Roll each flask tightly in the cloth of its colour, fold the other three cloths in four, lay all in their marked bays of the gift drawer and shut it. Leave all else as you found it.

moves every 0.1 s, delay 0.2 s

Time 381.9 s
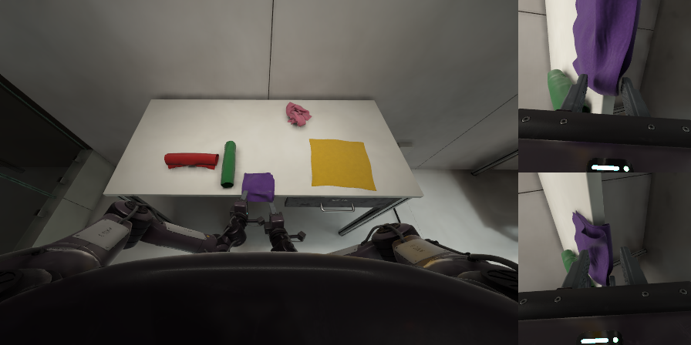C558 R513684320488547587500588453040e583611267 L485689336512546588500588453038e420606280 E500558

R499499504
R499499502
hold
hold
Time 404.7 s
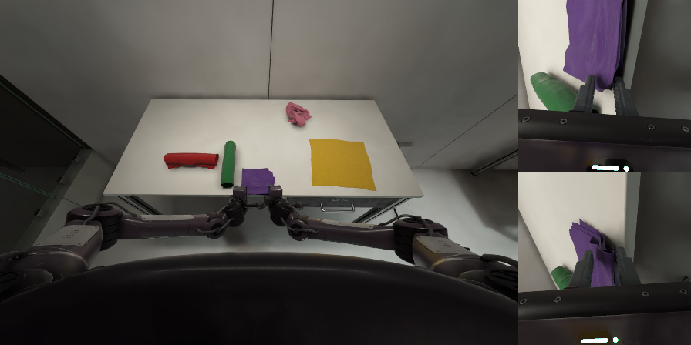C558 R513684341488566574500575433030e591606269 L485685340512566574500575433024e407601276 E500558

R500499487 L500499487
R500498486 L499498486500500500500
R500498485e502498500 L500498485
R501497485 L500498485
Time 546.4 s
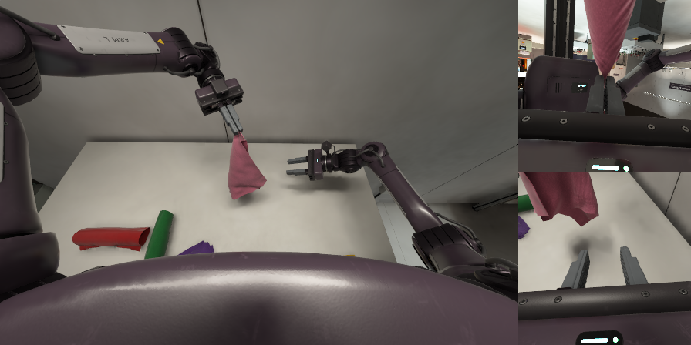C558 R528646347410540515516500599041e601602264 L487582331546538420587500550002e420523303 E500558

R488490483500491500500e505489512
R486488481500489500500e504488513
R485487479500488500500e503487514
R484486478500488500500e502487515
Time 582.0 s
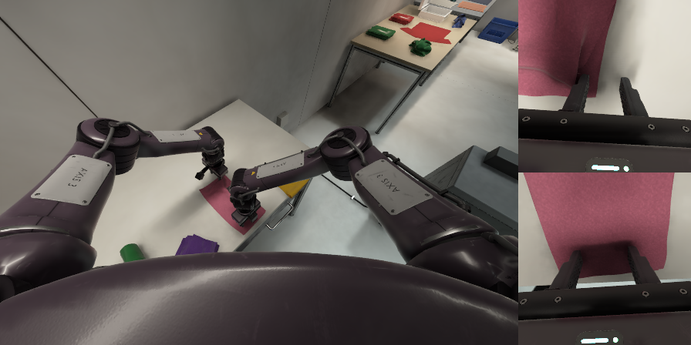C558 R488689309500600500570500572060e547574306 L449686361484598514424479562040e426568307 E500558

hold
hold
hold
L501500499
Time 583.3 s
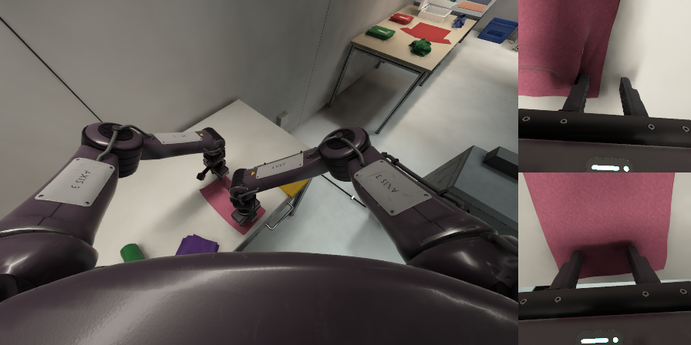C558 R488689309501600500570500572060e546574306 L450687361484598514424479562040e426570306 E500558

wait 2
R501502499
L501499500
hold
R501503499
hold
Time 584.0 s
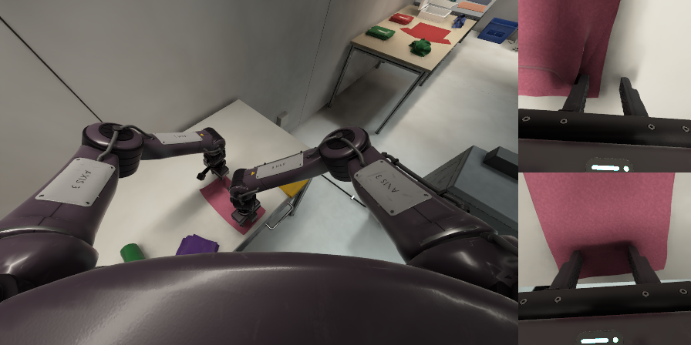C558 R488689309500600500570500572060e546574306 L450687362484598514424479562040e427570306 E500558

hold
R501502499
L501500499
R501503499 L501501499
hold
L500500499
R501502499
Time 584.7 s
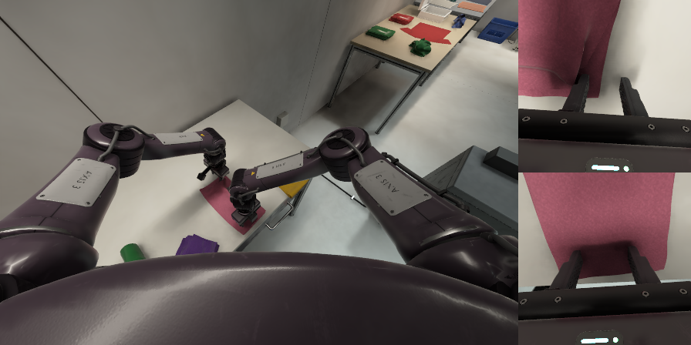C558 R488689309501600500570500572060e546574306 L450687362484598514424479562040e427571306 E500558

L501500499
R501503499 L501500499
L500500499500500501500
hold
hold
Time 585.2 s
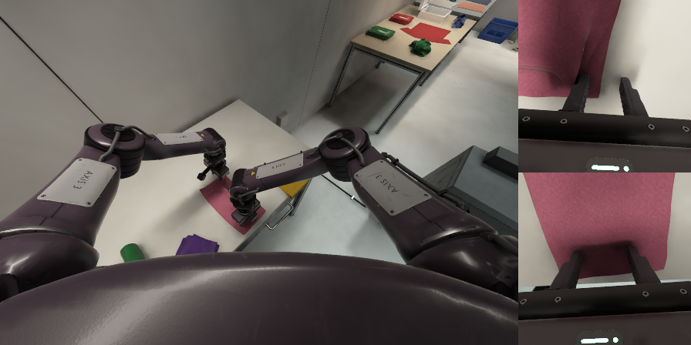C558 R488689309500600500570499572060e546574306 L450688362484598514424479562040e427571307 E500558

L500501500500503500500
L500500501500506500500
L501500503500510500500
L501501505500515500500e501502500
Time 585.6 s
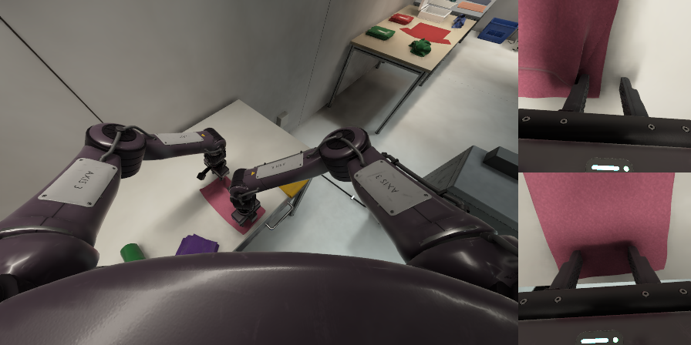C558 R488689309500600500570499572060e546574306 L450688362485598514427479565040e427571307 E500558

L501500506500517500500e500504500
L502500506500518501500e502503500
L503500506500518501500
R501502499 L504500506501518500500
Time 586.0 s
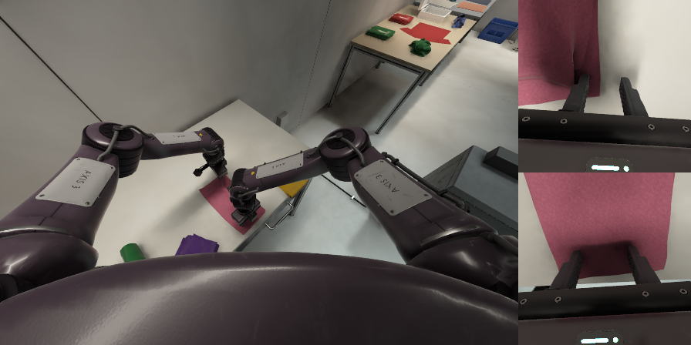C558 R488689309500600500570499572060e546574306 L451687365488598517445480581040e427570307 E500558

L505500505501518500500e499504499
R501503499 L505500505501518500500e500505499
L505500504500518500500e502504499
L506500505500517500500e503505499
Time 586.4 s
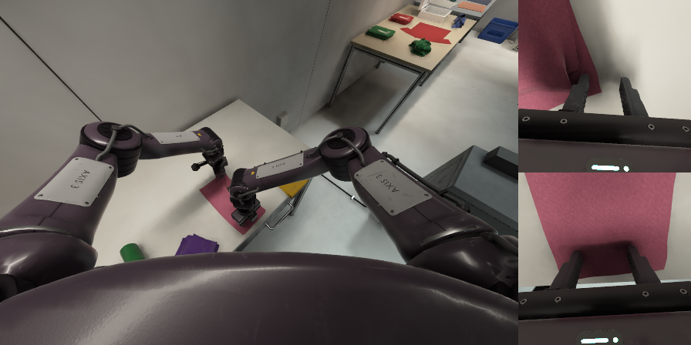C558 R488689309500600500570499572060e547574306 L453687367494598519470480593040e426570306 E500558

L506500505501516500500
L506500504501516500500
L506500503500515500500
R501502499 L506500503500514500500
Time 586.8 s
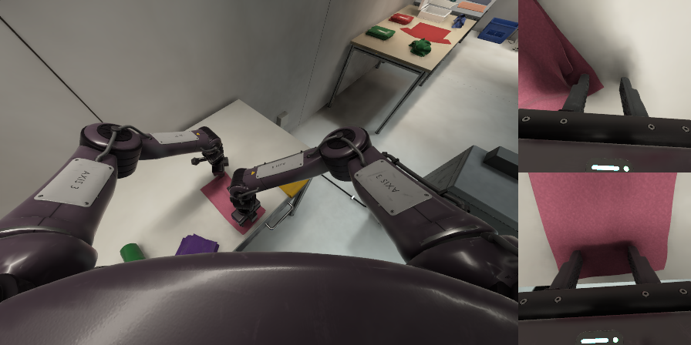C558 R488689309500600500570500572060e547574306 L455687369499598520495480598040e426570307 E500558

L505500503501510500500
R501503499 L503500502501506500500
hold
hold
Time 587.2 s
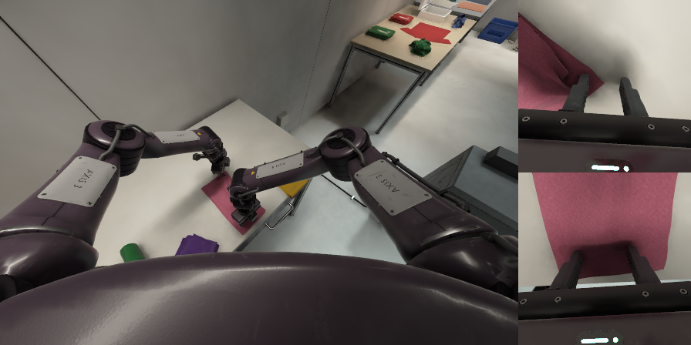C558 R488689309500600500570500572060e546574306 L457687371502598520510480597040e427569307 E500558

L500499500
L500496500
L500492500
L501489499
L501485499
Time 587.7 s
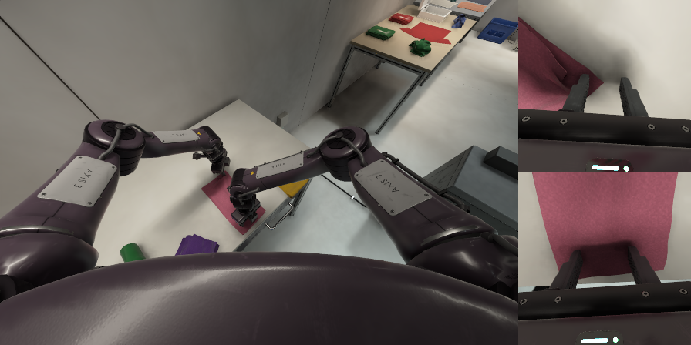C558 R488689309500600500570500572060e547574306 L457686371502598520511479597040e426568307 E500558

R501502499 L500483499
L500485499
L501487499
R501503499 L501491499
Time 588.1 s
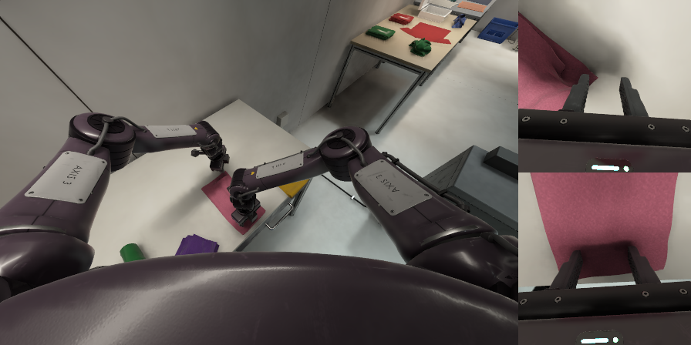C558 R488689309501600500570500572060e547574306 L457680371502598521511479597040e423564307 E500558

L501494500
L501497499
hold
hold
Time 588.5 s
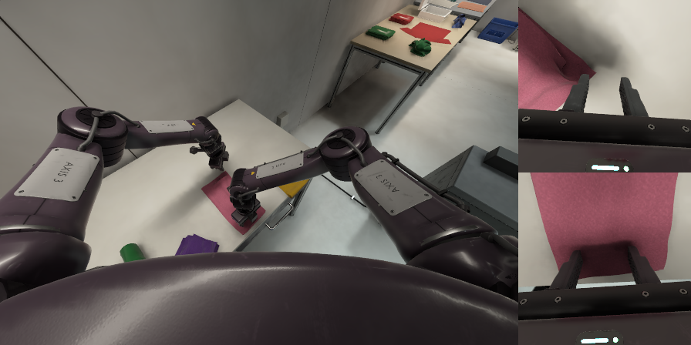C558 R488689309500600500570499572060e547574306 L457677371502598521511479597040e423562307 E500558

L500499499501499500500
R501502499 L500499498501497500500
L499500498500494500500
L498500497500491500500
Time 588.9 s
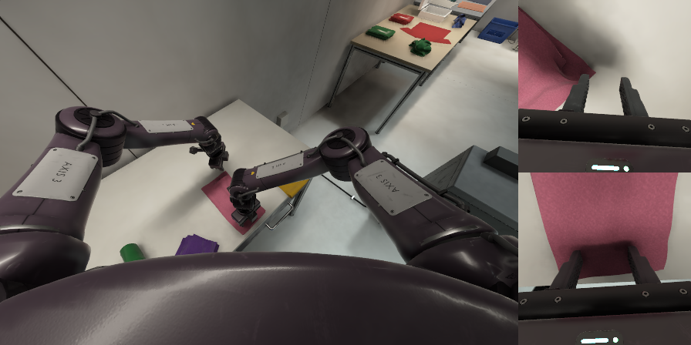C558 R488689309501600500570500572060e547574306 L457677371502598522508478597040e422562307 E500558

R501503499 L498500497500488500500
L497501496500485500500
L497502496500484500500
L497503496500484501500
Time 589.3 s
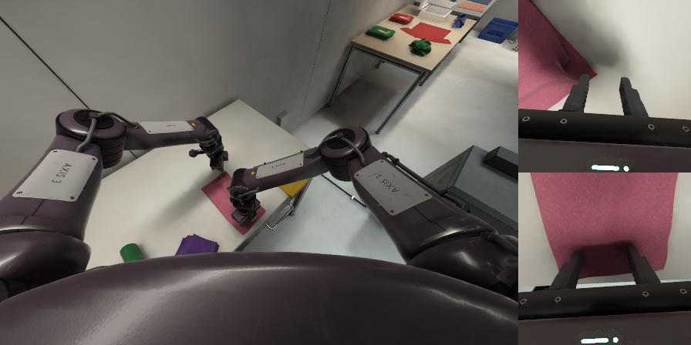C558 R488689309501600500570499572060e547574306 L456677370498598521491479597040e422563307 E500558

L498504496500483501500
L497505496500483500500
R501502499 L497506496500484500500
L497508496500484500500
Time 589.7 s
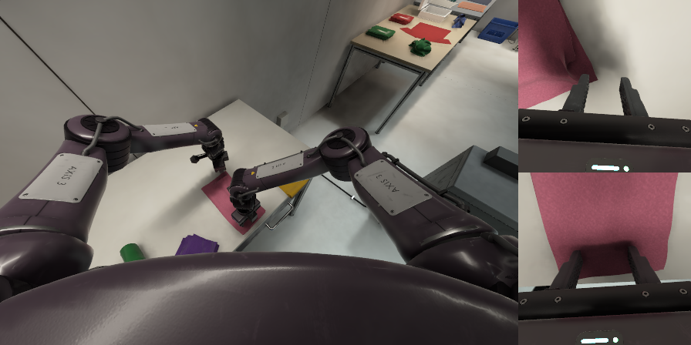C558 R488689309500600500570500572060e546574306 L454679369492598520466479592040e423567307 E500558

R501503499 L498509496500485500500
L499509496500486500500
L500509497500490500500
L500508497500495501500
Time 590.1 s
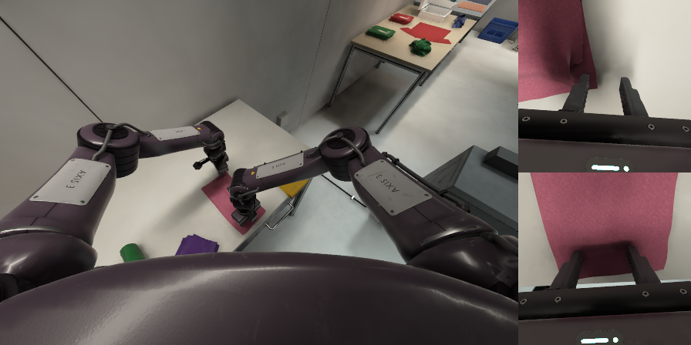C558 R488689309501600500570499572060e547574306 L453684367488598517445479581040e426571306 E500558

L501505497500497501500
L501503498
R501502499 L500501499
hold
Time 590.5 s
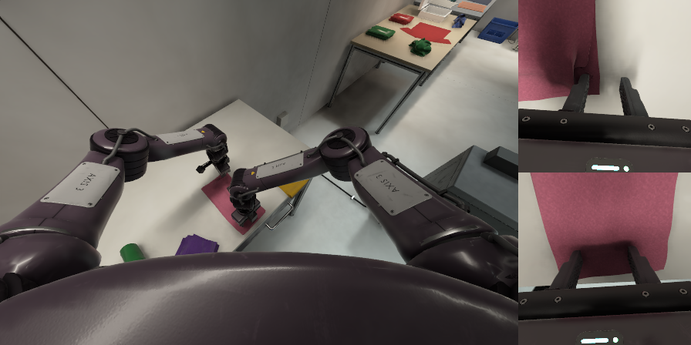C558 R488689309500600500570500572060e546574306 L453687367487598516441479578040e429574306 E500558

R501503499
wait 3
L500500499
hold
hold
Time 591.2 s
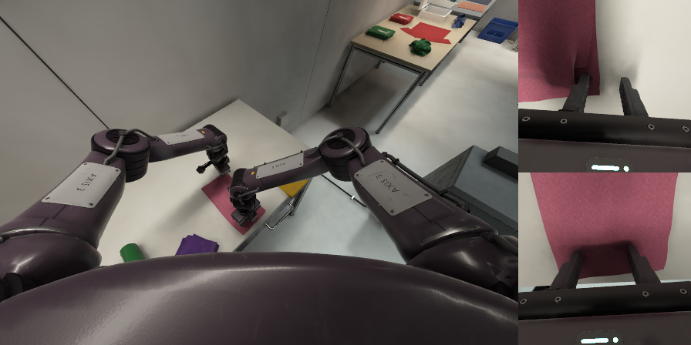C558 R488689309500600500570500572060e547574306 L453687367487598516441479578040e429574306 E500558

hold
L501500499
hold
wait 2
L500500499501502500500
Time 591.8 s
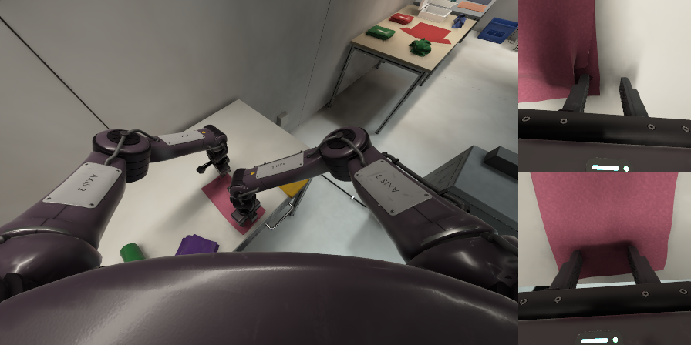C558 R488689309500600500570500572060e547574306 L453687367487598516441479578040e429574306 E500558

L500500501501505499500
L500499503500510499500
L500499504500514500500
L501500505500516500500
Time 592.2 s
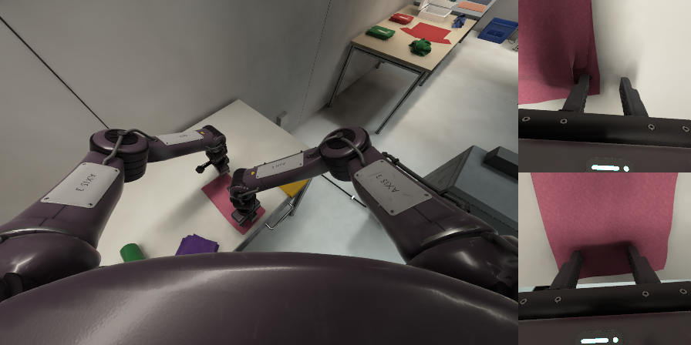C558 R488689309500600500570499572060e547574306 L453687368489598518448479583040e428573306 E500558

R501502499 L502500505500517500500
L502499504500517500500
R501503499 L503499503500517500500
L503500504501516500500
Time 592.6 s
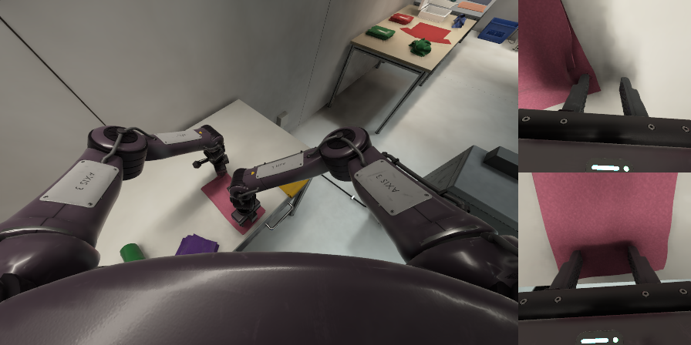C558 R488689309500600500570500572060e546574306 L454687370494598519470480593040e428572306 E500558

L504499503501516500500
L503499503500516500500
L503500503500515500500
L503500502500511500500
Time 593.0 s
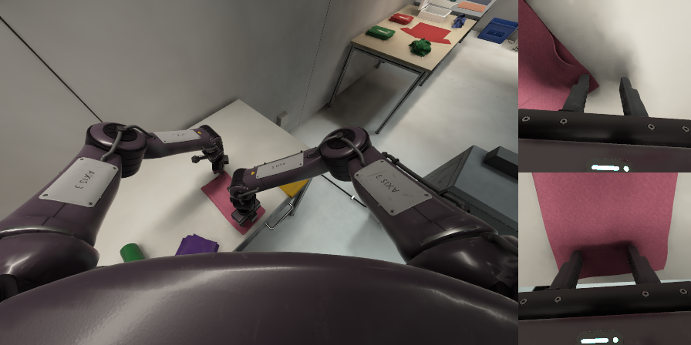C558 R488689309500600500570499572060e547574306 L455687372499598521495479598040e428570307 E500558

L502499500500507500500
L501499500
L500500500501501500500
hold
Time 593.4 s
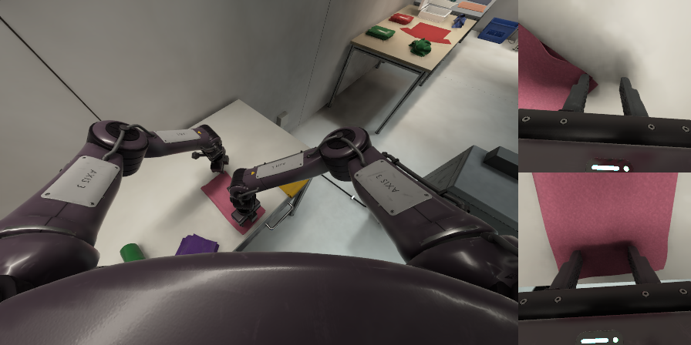C558 R488689309500600500570500572060e546574306 L456687373502598520507480598040e429570307 E500558

hold
R501502499 L500498499
L500495499500499500500
R501503499 L500490500500498500500
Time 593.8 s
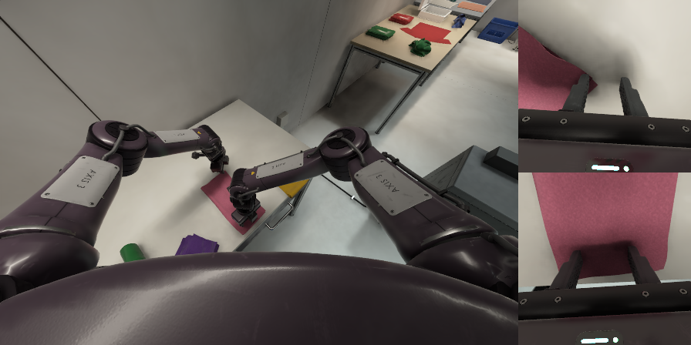C558 R488689309500600500570500572060e547574306 L455687373502598521507479598040e428570307 E500558

L500486500500497500500
L499482500500497500500
R501502499 L499480501500497500500
L499482501500496500500
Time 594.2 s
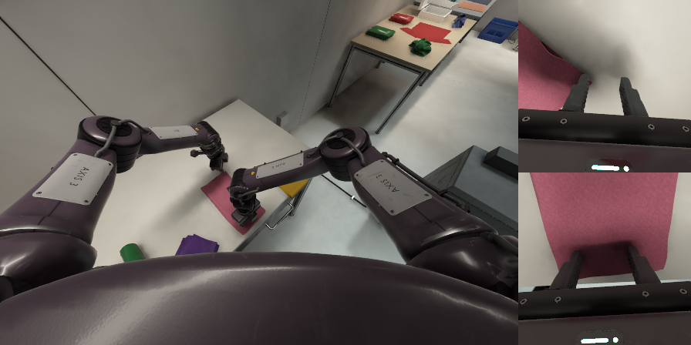C558 R488689309501600500570499572060e547574306 L455681373501598521503479598040e426566307 E500558

R501503499 L500484500500497500500
L500489500500498500500
L499493499
L500497499
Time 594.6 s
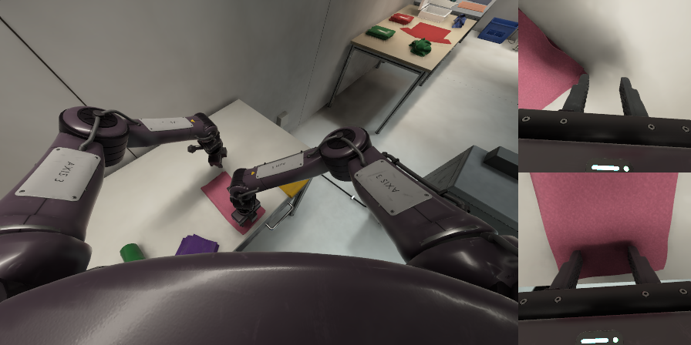C558 R488689309501600500570499572060e547574306 L455675374500598521499479598040e423562308 E500558

hold
hold
R501502499
hold
hold
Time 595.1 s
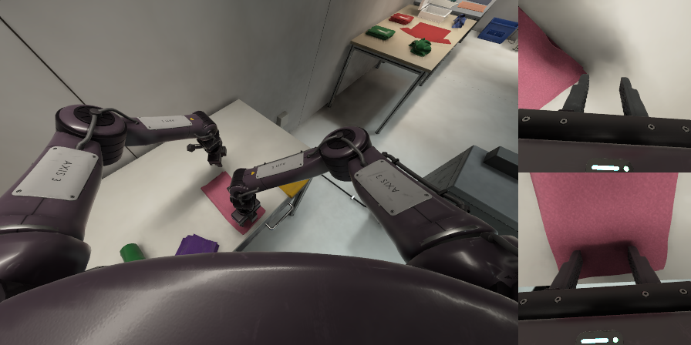C558 R488689309501600500570500572060e547574306 L455674374500598521499479598040e423561308 E500558

hold
R503501497
R504501495
R505502494
R506502494500499500500
R507502493
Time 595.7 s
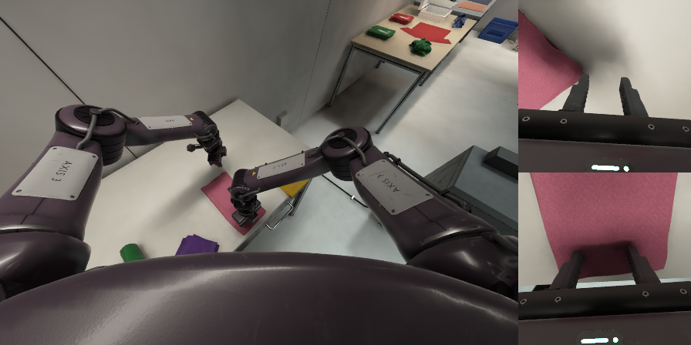C558 R489689308500600500570499572060e548574306 L455674374500598521499479598040e423561307 E500558

R507502494
R507502494
R507502494
R506502494500499500500
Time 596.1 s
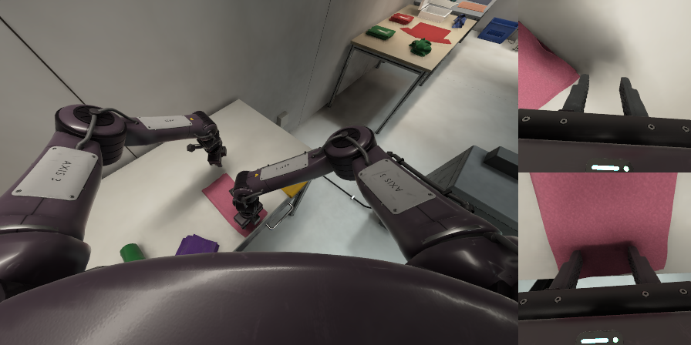C558 R491689306500600501569499572060e550573306 L455674374500598521499479598040e423561307 E500558

R506502494
R507502494
R507502494
R506502494499499500500
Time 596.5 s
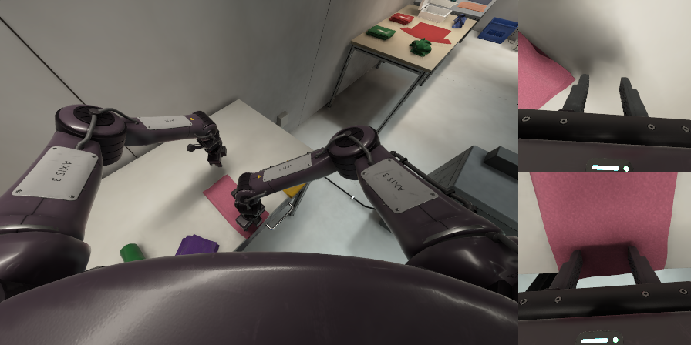C558 R493689304500600501568499573060e552573307 L455674374500598521499479598040e423561307 E500558

R506502494
R507502494500499500500
R506502494
hold
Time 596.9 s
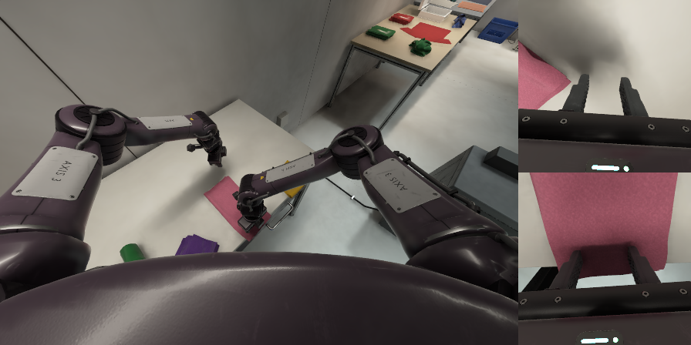C558 R495689302500600500568500574060e553573307 L455674374500598521499479598040e423561307 E500558

R503502497
hold
hold
R502498499500501500490
R503496499500501500490
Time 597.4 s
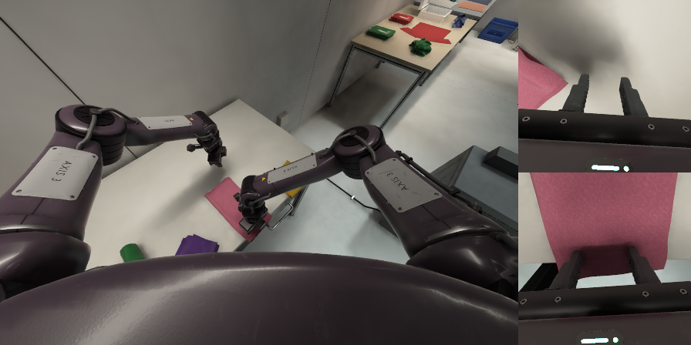C558 R495689302500600501567500574060e554573307 L455674374500598521499479598040e423561307 E500558

R503490499500503500490
R503483500500505500500
R503477501500506500494
R503473500499506500500
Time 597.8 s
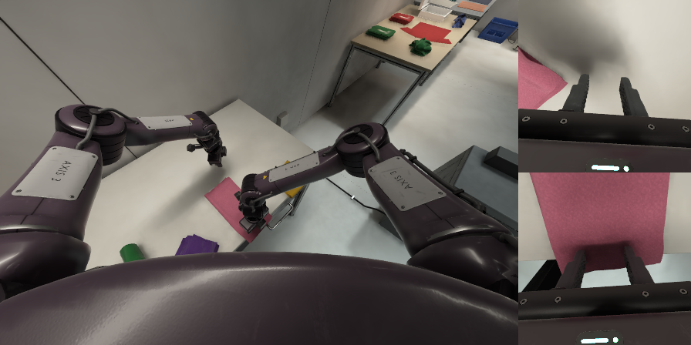C558 R496684302500600501571500571050e556571307 L455674374500598521499479598040e423561307 E500558

R504472501499507499500
R504472501500507499500
R504476500500506500500
R503481500500505500500
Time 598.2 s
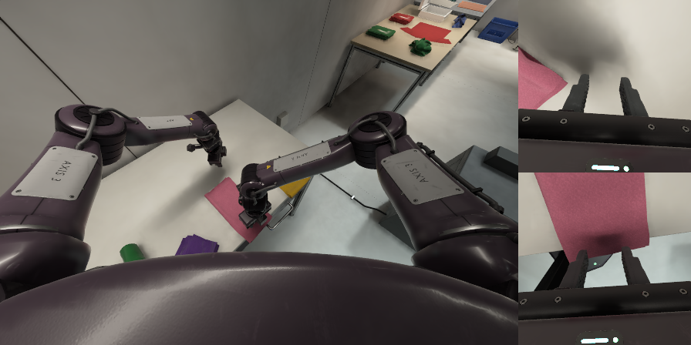C558 R497672302501600500578500563044e560565309 L454674374500598521499479598040e423561307 E500558

R502488500500503500500
R501492499500502500500
R501496499
hold
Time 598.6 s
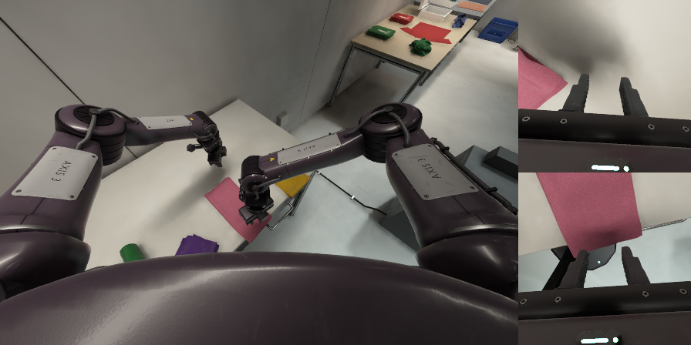C558 R498666303500600500581500558044e562562310 L454674374500598521499479598040e423561307 E500558

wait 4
R501500499
hold
hold
hold
B499496506
B497490516
